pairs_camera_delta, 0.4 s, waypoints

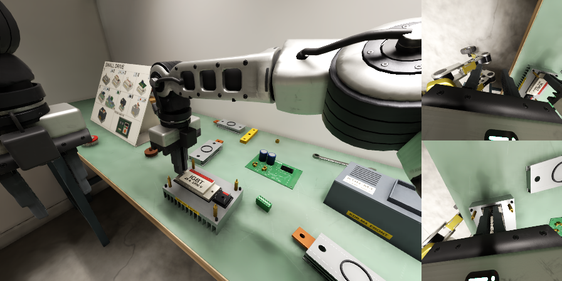R -75 66 410, 0 87 49, 59 -40 70, 8. L -215 80 237, 0 87 50, 59 -40 70, 42. Base. Camera 327, 0 -87 -50

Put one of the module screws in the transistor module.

R: position x=+0 y=+6 z=+3 grip=-8 | base forward=+0 left=+0 turn_left=+0.0
